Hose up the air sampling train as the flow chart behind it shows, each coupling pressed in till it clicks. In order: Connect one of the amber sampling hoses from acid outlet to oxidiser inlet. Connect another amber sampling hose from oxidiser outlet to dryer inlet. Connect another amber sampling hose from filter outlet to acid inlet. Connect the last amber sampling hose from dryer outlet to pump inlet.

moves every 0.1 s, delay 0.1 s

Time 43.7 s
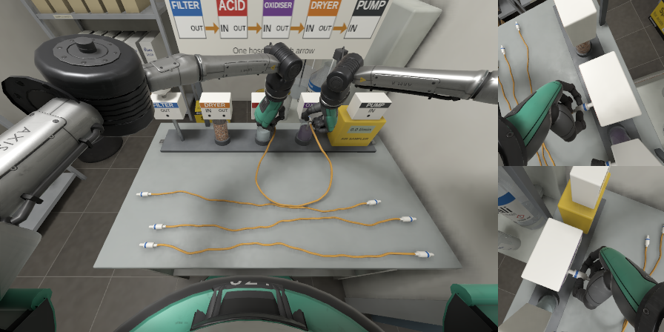C554 R549598366448577536583556499003t518533606i519557607m507545563r490544556l478542551e604529284 L523597365552581527582444511000t514462606i521439608m506455562r490457556l478458551e455531303 E500549

Rt502513493i503487493
Rt502515492i503486491 L500499499
L500499495e495503501
L500500494e495504501
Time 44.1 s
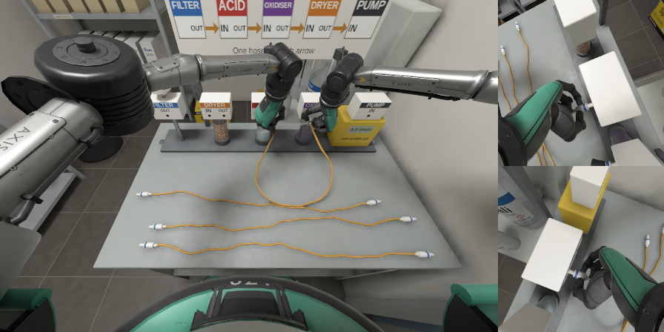C554 R549598366448577536583556499003t518534606i519557607m507545563r490544556l478542551e604529284 L523597365552581527582444510000t514462606i521439607m506455562r490457556l478458551e454532303 E500549

Ri503486492 L499500497e496501500
hold
hold
hold
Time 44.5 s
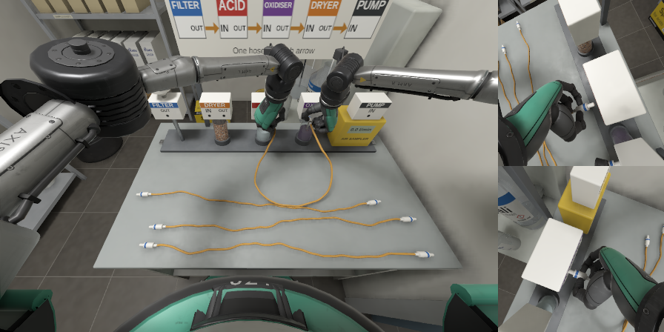C554 R549598366448577536583556499002t518534606i519557607m507545563r490544556l478542551e604529284 L523597363552581527582444510000t514462606i521439607m506455562r490457556l478458551e453532303 E500549

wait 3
L501501501496501500500
L502501501492502500500
L502501503491503500500e515510497
L501501503493502500500
